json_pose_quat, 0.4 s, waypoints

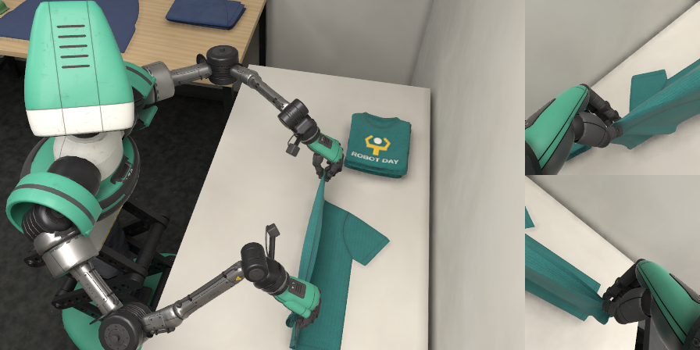R 625 -230 167, 0 0 -100, 100 1 0, 0, tips 15 35 125, 22 50 125, 2 49 125, -12 47 122, -28 49 109. L 623 184 167, 0 0 -100, -100 0 0, 0, tips 16 -36 125, 22 -51 126, 4 -51 126, -12 -47 122, -27 -49 109. Base. Camera 656 -787 1268, -14 64 -75, 98 21 0
{"right": {"position": [0.625, -0.230, 0.167], "rotation": [0.000, -0.704, -0.710, 0.000], "gripper": 0.000, "thumb": [0.015, 0.035, 0.125], "index": [0.022, 0.050, 0.125], "middle": [0.002, 0.049, 0.125], "ring": [-0.012, 0.047, 0.122], "little": [-0.028, 0.049, 0.109]}, "left": {"position": [0.623, 0.184, 0.167], "rotation": [0.002, 0.706, -0.709, 0.001], "gripper": 0.000, "thumb": [0.016, -0.036, 0.125], "index": [0.022, -0.051, 0.126], "middle": [0.004, -0.051, 0.126], "ring": [-0.012, -0.047, 0.122], "little": [-0.027, -0.049, 0.109]}, "base": [0.000, 0.000, 0.000]}

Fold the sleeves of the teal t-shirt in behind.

{"right": {"position": [0.606, -0.231, 0.151], "rotation": [-0.003, -0.704, -0.710, 0.000], "thumb": [0.019, 0.069, 0.109], "index": [0.019, 0.031, 0.117], "middle": [0.005, 0.041, 0.121]}, "left": {"position": [0.605, 0.183, 0.150], "rotation": [0.002, 0.706, -0.709, 0.003], "thumb": [0.019, -0.071, 0.108], "index": [0.019, -0.032, 0.117], "middle": [0.005, -0.041, 0.121], "ring": [-0.012, -0.048, 0.122]}}
